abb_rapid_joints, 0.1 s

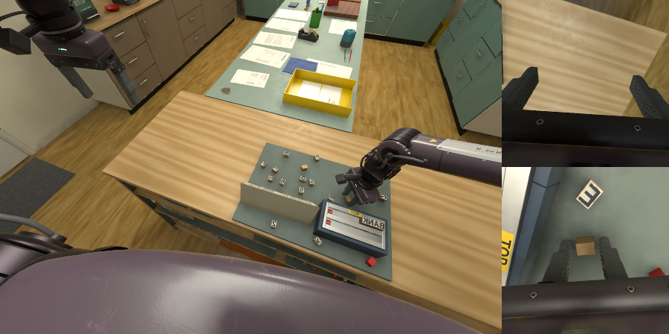R joints 95 48 -125 96 -59 0 -153, 467 -276 37, -1 0 -100, 94 33 -1, 33. L joints -9 140 12 101 -76 47 116, 432 398 397, 0 0 -100, 0 100 0, 110. Torso joints 823. Base. Camera 125 14 661, 55 10 -83, 19 -98 0
T_ROB_R: MoveAbsJ [95.3,48.2,-125.3,95.9,-58.7,0.4,-152.5], vmax, fine, tool0;
T_ROB_R: g_MoveTo 32.8;
T_ROB_L: MoveAbsJ [-9.3,139.6,12.5,100.5,-76.4,47.4,116.5], vmax, fine, tool0;
T_ROB_L: g_MoveTo 110.0;
Set_torso [822.5];
Set_base [0.0,0.0,0.0];

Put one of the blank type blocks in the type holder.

T_ROB_R: g_MoveTo 11.8;
T_ROB_L: MoveAbsJ [-9.4,139.6,12.5,100.5,-76.4,47.4,116.5], vmax, fine, tool0;
Set_base [0.1,-0.1,0.0];
